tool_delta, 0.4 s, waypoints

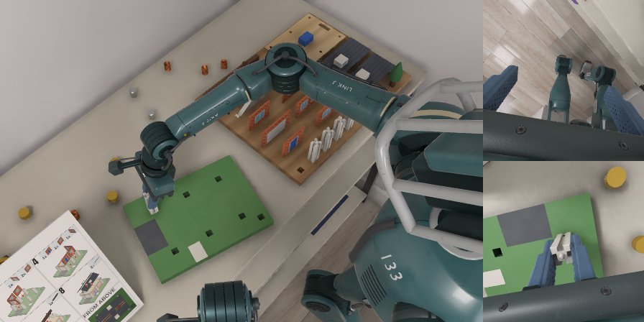R -213 1035 553, -23 97 -13, -50 0 87, 19. L -20 852 188, 0 100 0, 18 0 98, 110. Base. Camera 1114, 0 84 54, 100 0 0

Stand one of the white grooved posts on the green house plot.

R499500505500500500481 B500500500
